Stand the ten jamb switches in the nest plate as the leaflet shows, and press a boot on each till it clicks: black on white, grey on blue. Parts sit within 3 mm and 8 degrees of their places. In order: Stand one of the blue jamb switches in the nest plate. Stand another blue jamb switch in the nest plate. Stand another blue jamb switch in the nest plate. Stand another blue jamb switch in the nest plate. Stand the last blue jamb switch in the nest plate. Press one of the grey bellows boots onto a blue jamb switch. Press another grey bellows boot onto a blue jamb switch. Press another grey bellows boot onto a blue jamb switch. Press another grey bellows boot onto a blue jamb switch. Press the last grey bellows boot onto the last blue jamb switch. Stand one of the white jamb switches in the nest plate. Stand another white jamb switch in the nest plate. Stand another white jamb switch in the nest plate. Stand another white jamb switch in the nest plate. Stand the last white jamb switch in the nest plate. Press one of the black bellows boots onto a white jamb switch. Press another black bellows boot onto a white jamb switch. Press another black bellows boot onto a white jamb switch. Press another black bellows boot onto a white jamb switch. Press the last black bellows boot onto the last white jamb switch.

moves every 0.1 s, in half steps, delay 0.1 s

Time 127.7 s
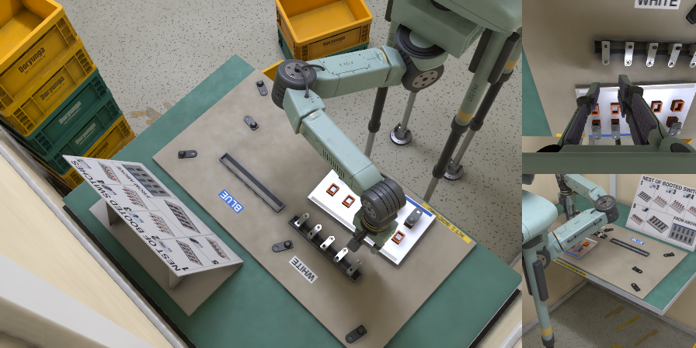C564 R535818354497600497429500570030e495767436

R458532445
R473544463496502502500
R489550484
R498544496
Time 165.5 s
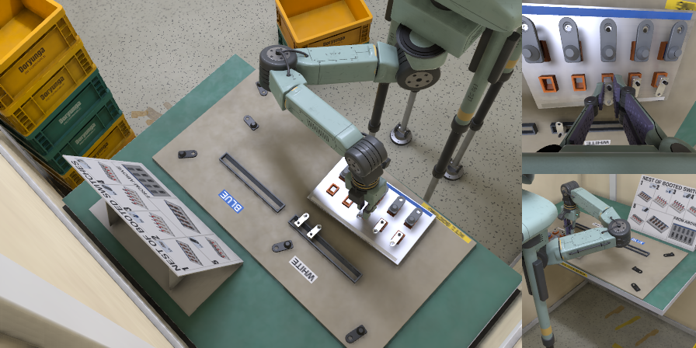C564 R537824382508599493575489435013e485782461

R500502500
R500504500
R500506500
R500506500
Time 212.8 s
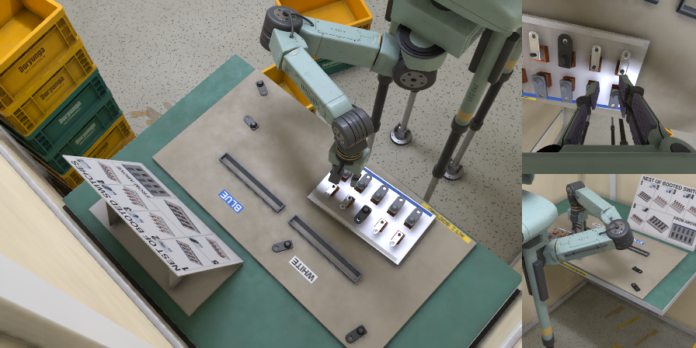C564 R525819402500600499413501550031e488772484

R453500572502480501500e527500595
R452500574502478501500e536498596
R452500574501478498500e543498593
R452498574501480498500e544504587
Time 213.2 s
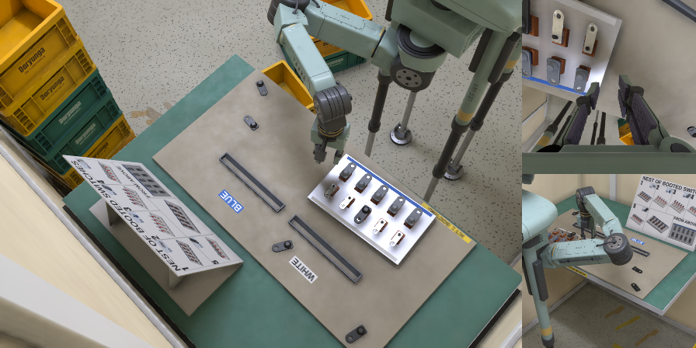C564 R515819418500600499407500536031e494773505

R449498574502480501500e551496583
R449500574502480501500e554496578
R452502574502480501500e559488572
R452502576502480501500e558500567
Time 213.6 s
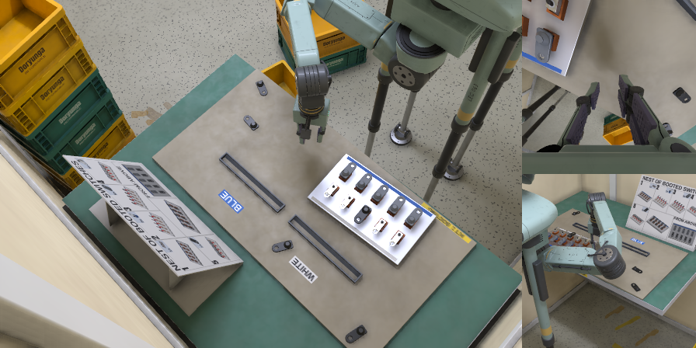C564 R504818434501600499402501521031e505773524

R452502576502480501500e558500560
R452500576500478500500e559498554
R452498576500478500500e556500547
R452498576502478501500e555490540
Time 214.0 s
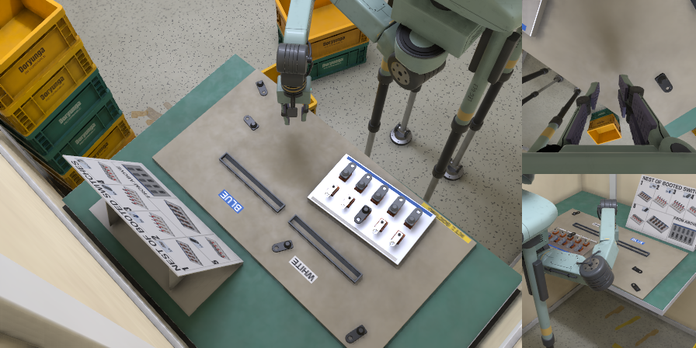C564 R494819451501600499400501506031e518773537

R450498577502480501500e548492533
R450498577502480501500e541502529
R452500574500480500500e542492523
R452500574502480501500e538490518
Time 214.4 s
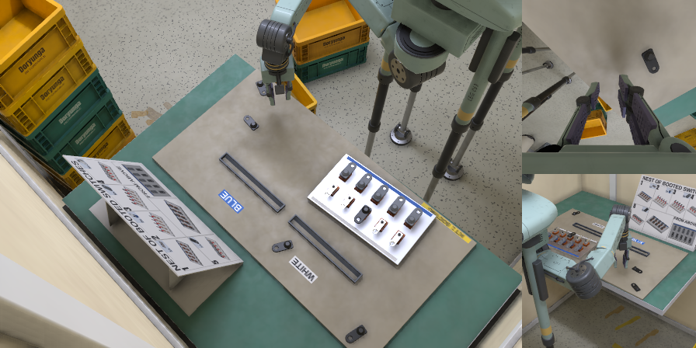C564 R483818467501600500400501490031e528773544

R449500574501478503500e525506517
R454516570502478501500
R460532560500482500500
R477546535500486500500
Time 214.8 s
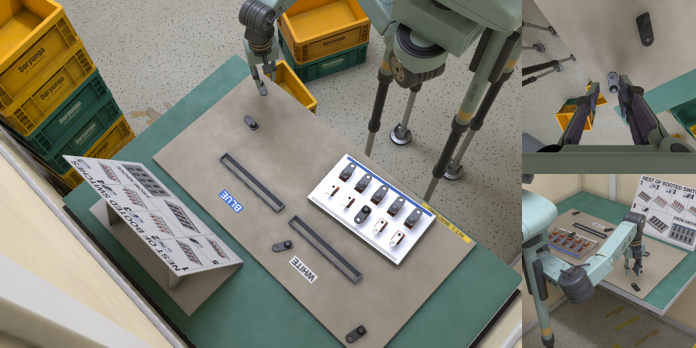C564 R473819483501600500403500475031e534774548

R491550511502490501500
R500542500
R499528497
R501516498
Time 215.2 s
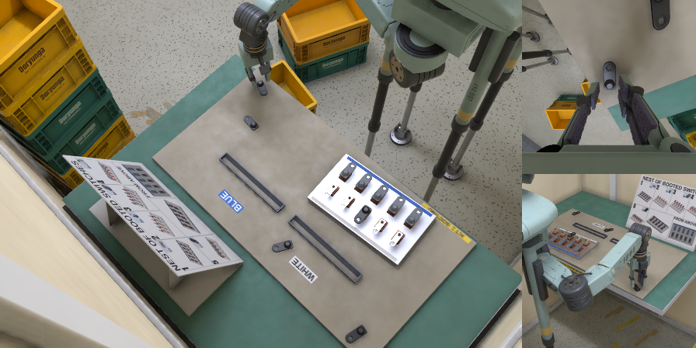C564 R470829488501600500405501468031e534780550

hold
hold
hold
R496502502500498500500
R495506504
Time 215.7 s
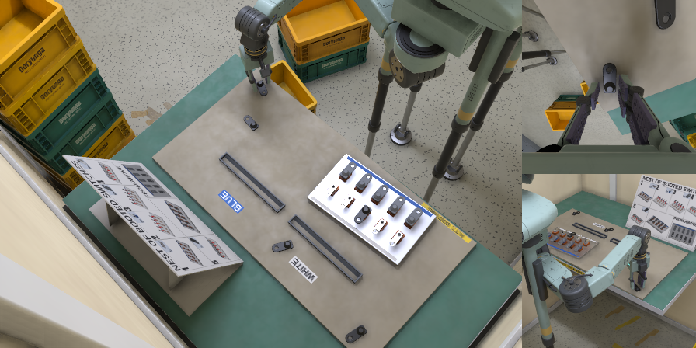C564 R470831488500600500405500468031e534781550

R496508502
R499506502
R500506500
R500506500
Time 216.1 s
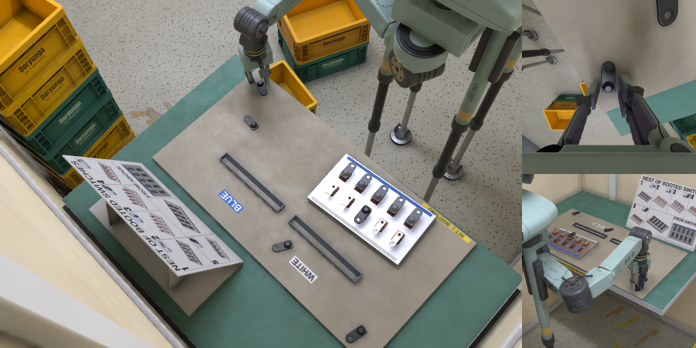C564 R469832488501600500406501467031e534782550

R500506500
R500506500
hold
hold
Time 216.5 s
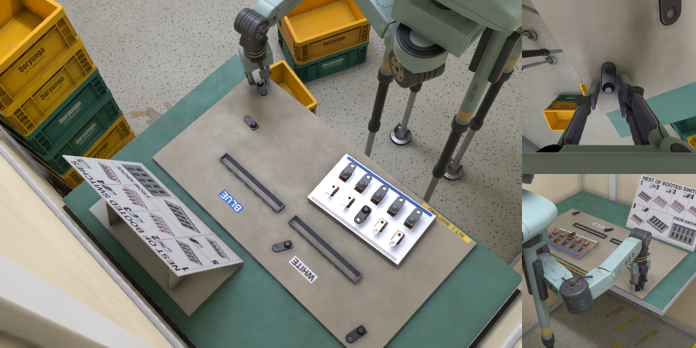C564 R469834488501600500406501467031e534782550

hold
R500500500500498500481
hold
hold
hold
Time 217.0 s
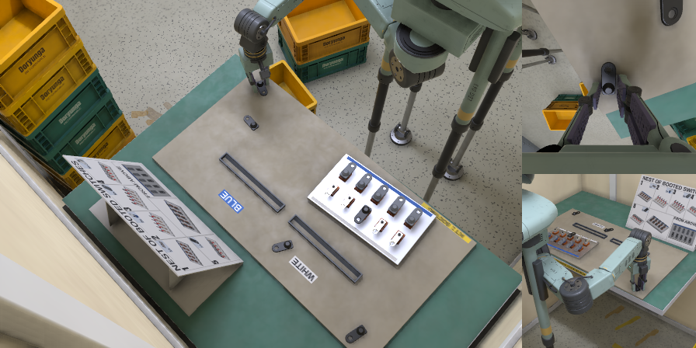C564 R469834488501600500406501466023e534783550

hold
hold
hold
hold
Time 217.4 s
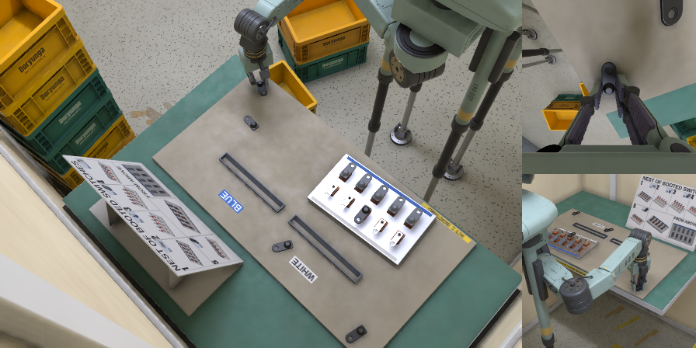C564 R469834488501600500406501466022e534783550

hold
hold
R502488501
R502476501
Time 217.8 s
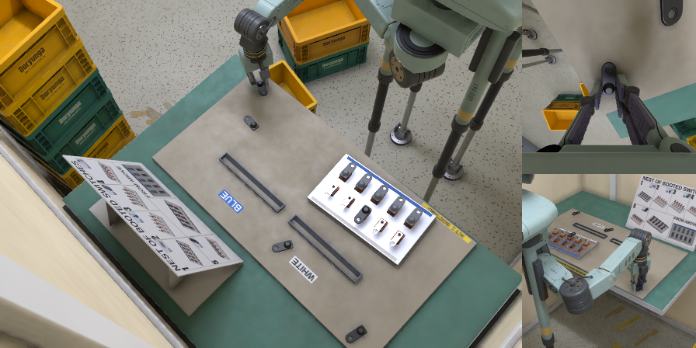C564 R469834488501600500406501466022e534783550

R502462501
R502450497500502500500
R508442486500510500500
R517442471500518500500
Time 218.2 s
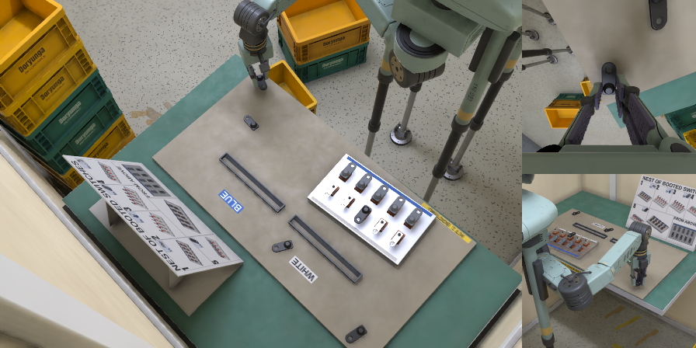C564 R470825488500600500405500467022e535779550

R533462448500522500500
R544484430500522500500
R548496424498522499500
R548498424498524499500
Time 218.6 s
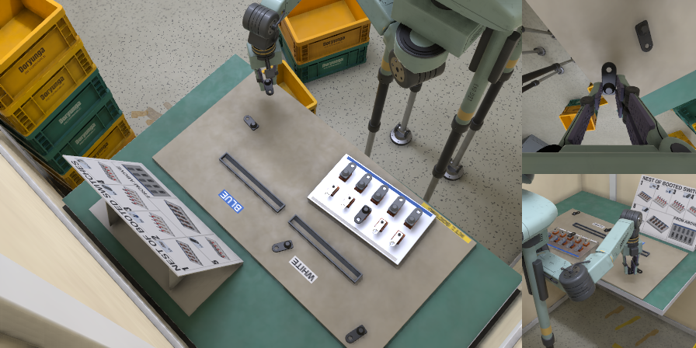C564 R477818476500600501401500483022e533772547

R547500425498524499500
R547500425498524499500
R544502426498522499500
R543502423498522499500
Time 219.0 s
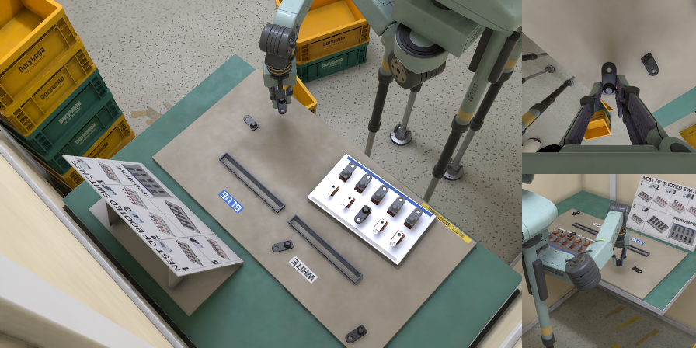C564 R487817460500600500400500501022e527766542

R543500423498522499500e458480457
R544498422498524499500e450494454
R546498423498524499500e442508449
R546500427500524500500e442508445
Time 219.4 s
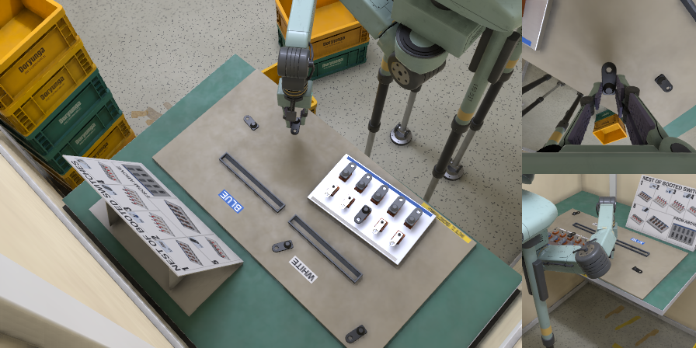C564 R496817443500600500402500518022e518761533

R547502425500524500500e446496438
R544502426498522499500e446502433
R545500424498522499500e448502427
R547498425498524499500e447510420
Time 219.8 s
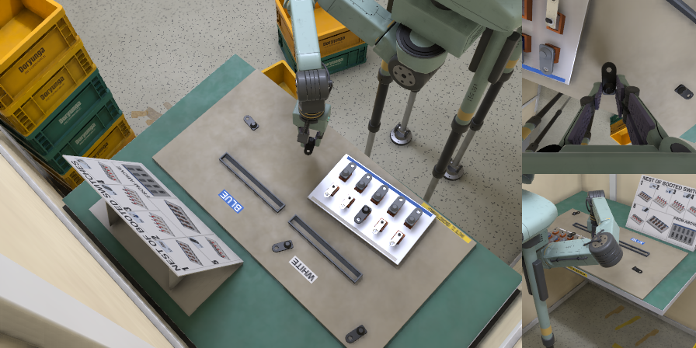C564 R506818427500600500406500534022e506761519

R548498424498524499500e457498416
R548500424498522499500e460500411
R549500422500522500500e464502404
R548500424500524500500e466510401
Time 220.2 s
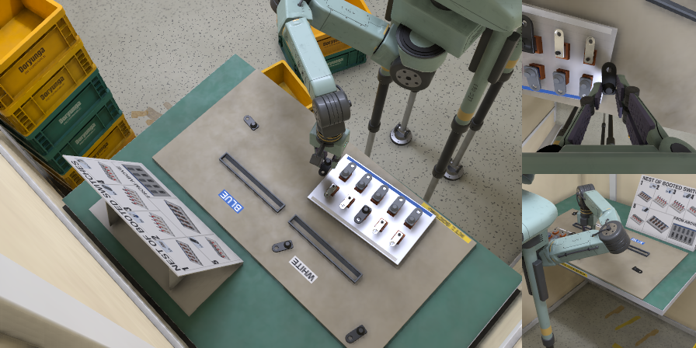C564 R517817411500600500413500550022e496761501

R546500427498522499500e473512405
R544500430497522501500e483498411
R533510445499516502500e496490432
R524518459500510500500
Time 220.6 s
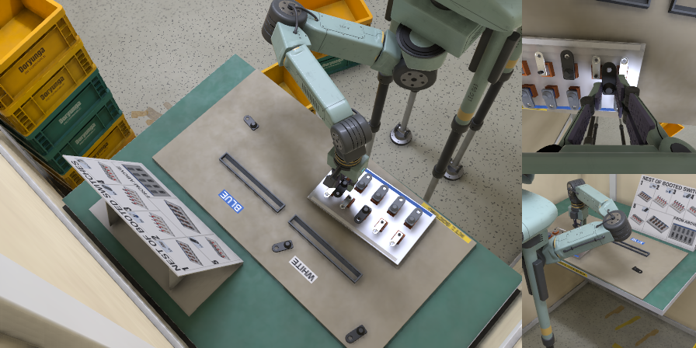C564 R526818395500600500423500563022e490762480

R512524477498504499500
R502522492
R499514502
hold
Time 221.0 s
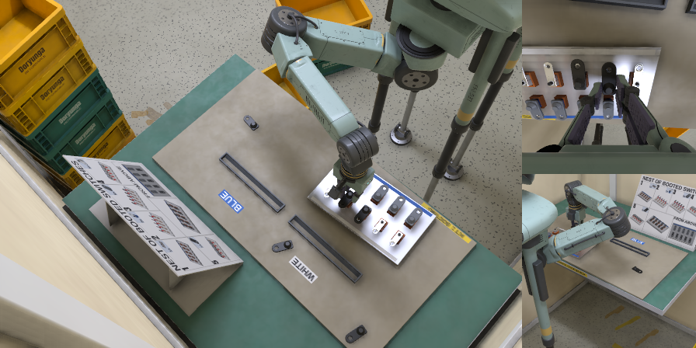C564 R528822391500600500425500566022e490762473

hold
R500500500
hold
R501502498500502500500
hold
R501504498
R501506498
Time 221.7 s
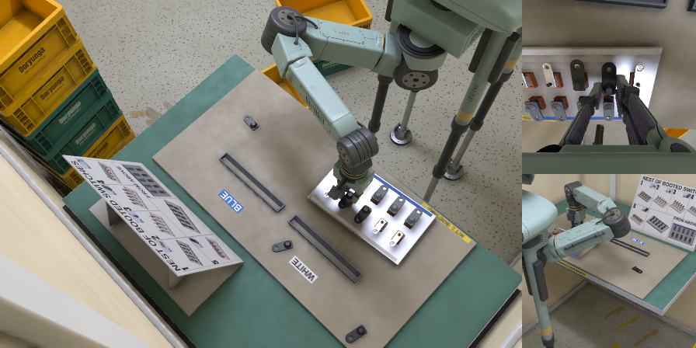C564 R528823391500600500425500566022e490762473

R500508500
R500506500
R500506500
R501506498
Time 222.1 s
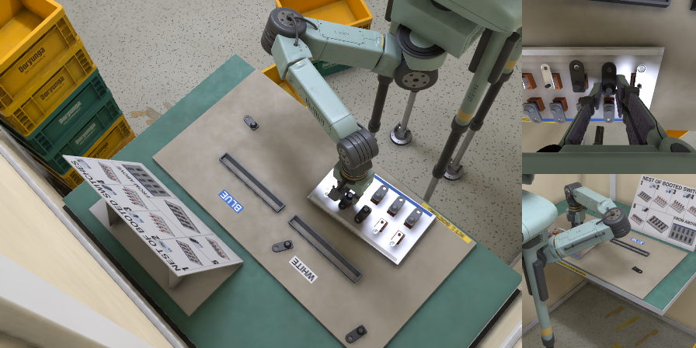C564 R528824391500600500425500566022e490763473

hold
hold
hold
R499500502
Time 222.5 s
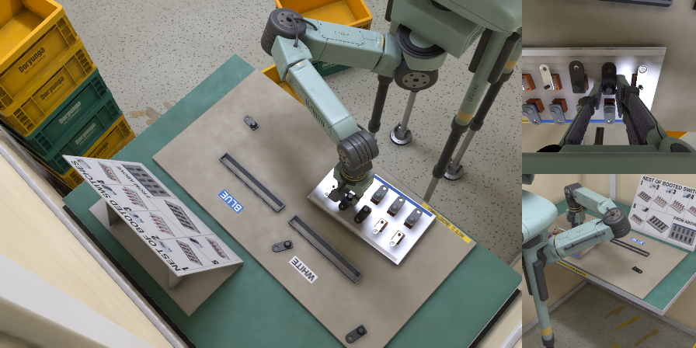C564 R529825391500600500425500566022e489763472

R498502503
R499504502
R500506500
R500506500
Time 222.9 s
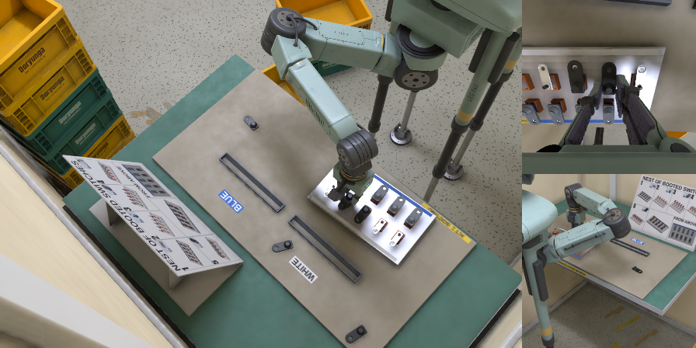C564 R528825391500600500425500566022e489763473

R500506500
R500508500
R500508500
R500510500
R500512500
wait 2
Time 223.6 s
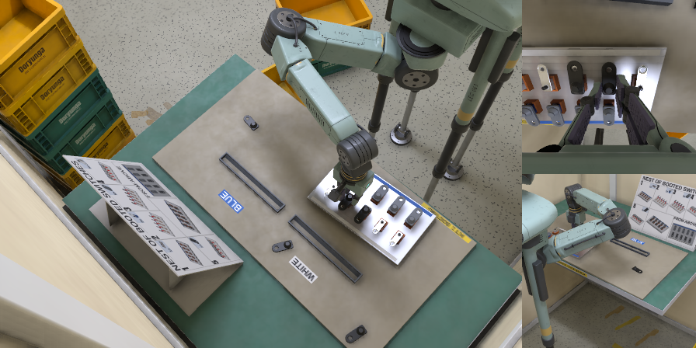C564 R528826391500600499425500566022e489763473

R498508499
R497504501
R497500501
R499498502
R500496500
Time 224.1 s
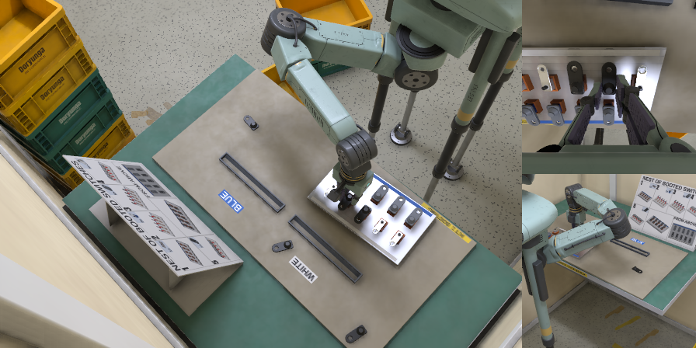C564 R528826391500600500425501566022e489764473

R500494500
hold
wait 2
R500502500
R502506501
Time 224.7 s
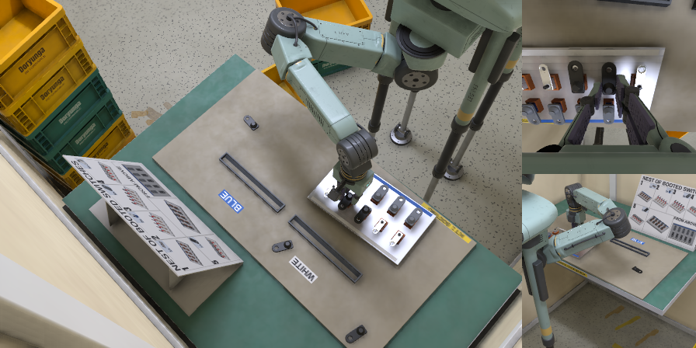C564 R528825391500600500425500566022e489763473

R501508503
R502506501
hold
hold
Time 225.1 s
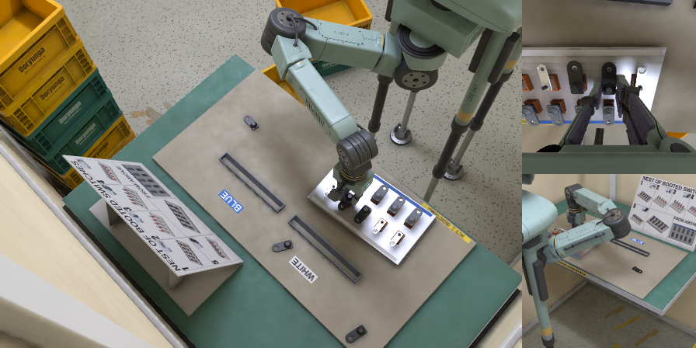C564 R528826391500600499425500566022e489763473

R502504501501500498514
R502504501501500498509
hold
hold
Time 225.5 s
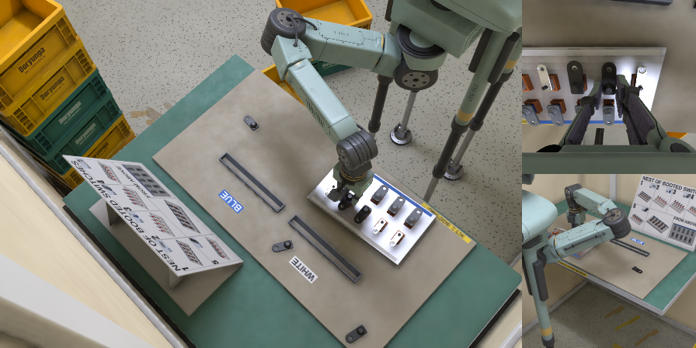C564 R528826391500600499425500566022e489763473

hold
hold
hold
hold
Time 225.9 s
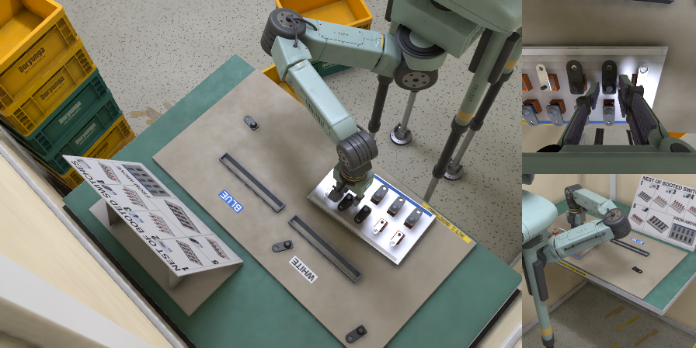C564 R529826391500600500425500566031e489764473

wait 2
R500490500
R499478502
R494466506500504500500
R487462513500512500500e504490521
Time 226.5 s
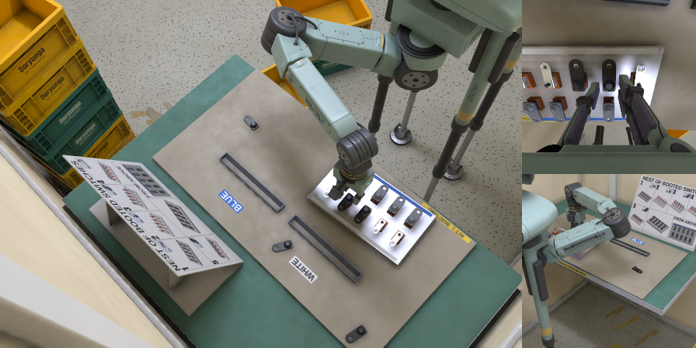C564 R528823391500600500425501566031e490763473

R472474528500522500500e496518535
R459492541500532500500e494532553
R450502549500536500500e501522566
R447500550502538501500e510506569
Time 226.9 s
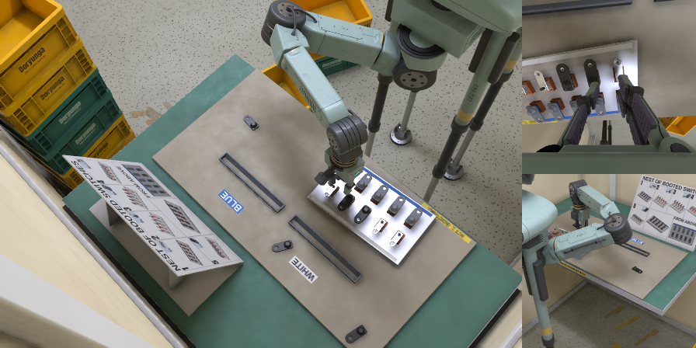C564 R522819398500600499439501579031e490765481

R451500548502538501500
R452502546500538500500
R450500545500536500500
R448502548502536501500
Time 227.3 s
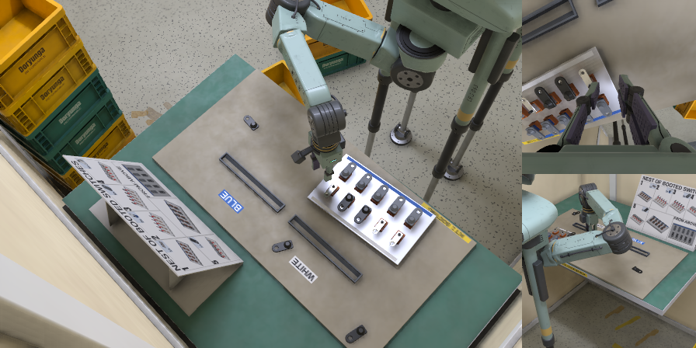C564 R511819408500600499463501593031e492766495

R448504548502536501500
R451504548500536500500
R451500548500536500500
R451498548502538501500
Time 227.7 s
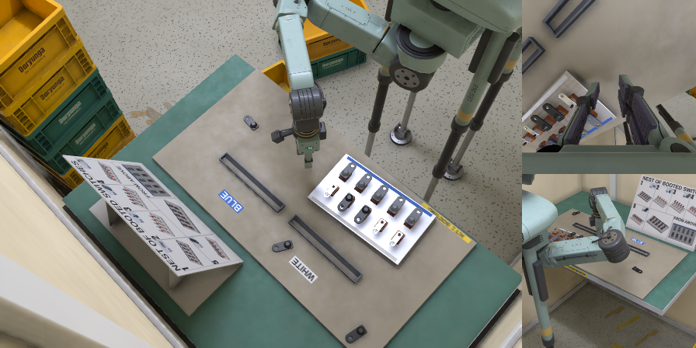C564 R500819419500600499489501599031e497766508

R454500547502536501500
R454500547500536500500
R452500546500536500500
R452498546500536500500e520504533
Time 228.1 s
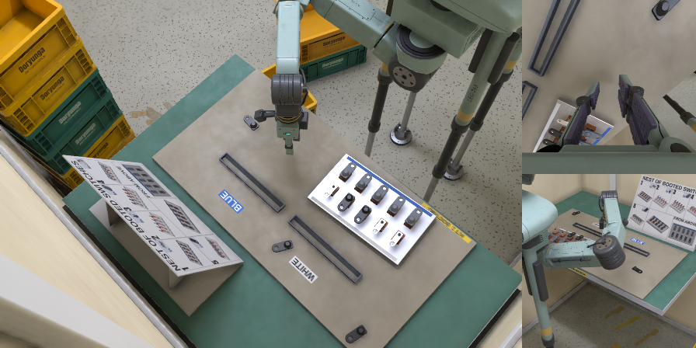C564 R490819429500600499516501599031e503766517

R450498549502538501500
R448498548502536501500
R449498547500536500500
R451498548500536500500
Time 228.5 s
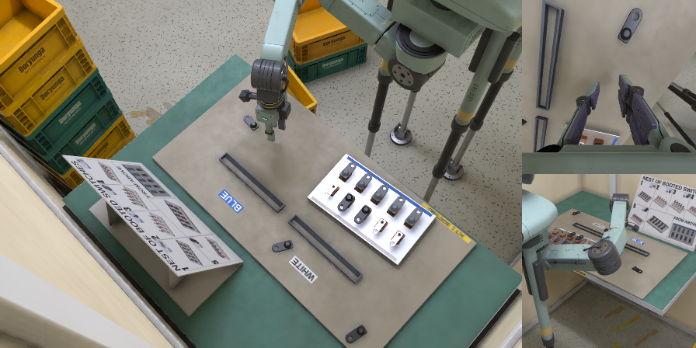C564 R479819439500600499542500591031e508766524

R453500549502538501500
R452504546502536501500
R455516541500536500500
R459528534500536500500
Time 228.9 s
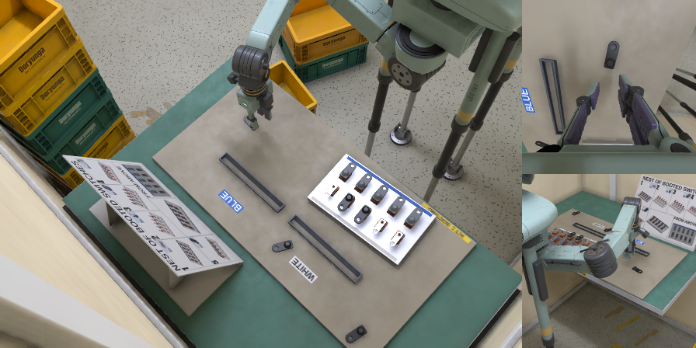C564 R469819449500600500565500576031e512765528

R475540522502528501500
R491548511502520501500
R501542503499510502500
R503528499499504502500
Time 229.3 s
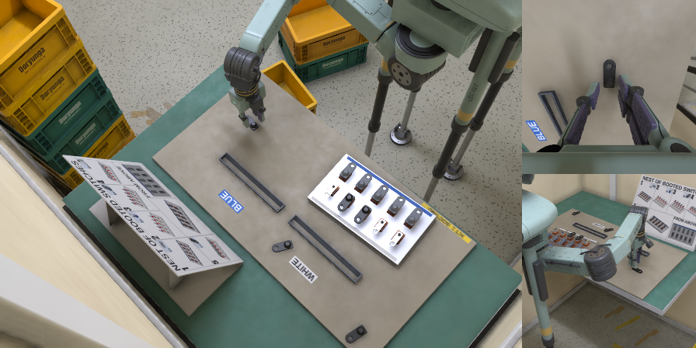C564 R465828453500600500579500562031e512768530

R501514498
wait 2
R500500500
hold
R501504503
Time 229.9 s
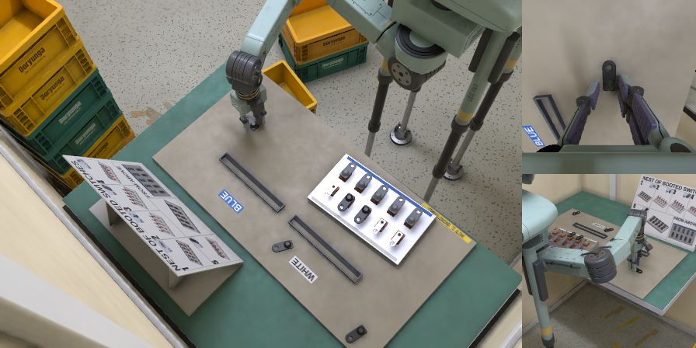C564 R465831453500600500579501561031e512769530

R501506503
R499508502
R500508500
R500508500
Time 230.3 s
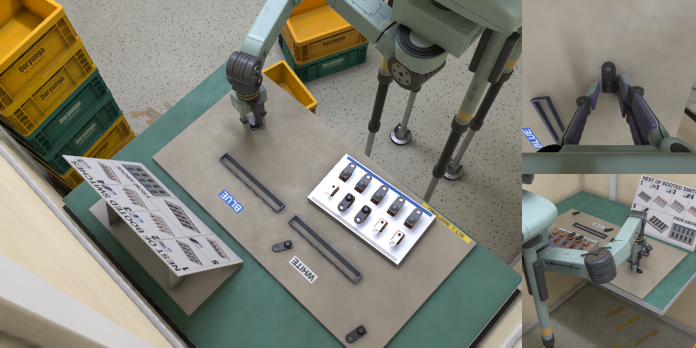C564 R465832454500600500579500561031e512770531

R500506500e497510501
R500506500
R500506500
hold
